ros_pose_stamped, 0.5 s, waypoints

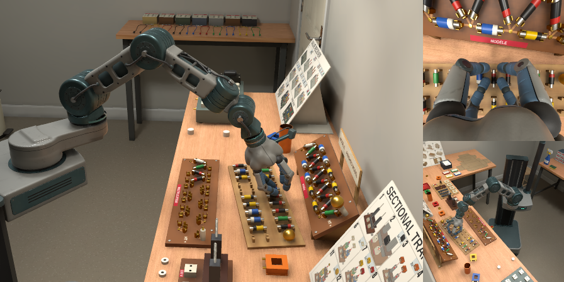R 493 -535 57, 32 -31 -89, -95 -5 -32, 29, tips 0 -24 158, 24 0 158, 0 24 158, -24 0 158. Base. Camera -587 -1161 794, 70 57 -44, 64 -77 1
pose: {position: {x: 0.4927, y: -0.5353, z: 0.0574}, orientation: {x: -0.687, y: 0.690, z: -0.229, w: 0.001}}
gripper: {position: 0.0287}
thumb: {thumb_x: 0.0000, thumb_y: -0.0238, thumb_z: 0.1576}
index: {index_x: 0.0242, index_y: 0.0000, index_z: 0.1578}
middle: {middle_x: 0.0000, middle_y: 0.0238, middle_z: 0.1577}
ring: {ring_x: -0.0235, ring_y: 0.0000, ring_z: 0.1576}
base: {forward: 0.0000, left: 0.0000, turn_left: 0.000}

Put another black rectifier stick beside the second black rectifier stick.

pose: {position: {x: 0.4921, y: -0.5367, z: 0.0306}, orientation: {x: -0.687, y: 0.688, z: -0.234, w: 0.001}}
thumb: {thumb_x: 0.0000, thumb_y: -0.0238, thumb_z: 0.1578}
index: {index_x: 0.0236, index_y: 0.0000, index_z: 0.1578}
base: {forward: 0.0001, left: 0.0000, turn_left: 0.000}
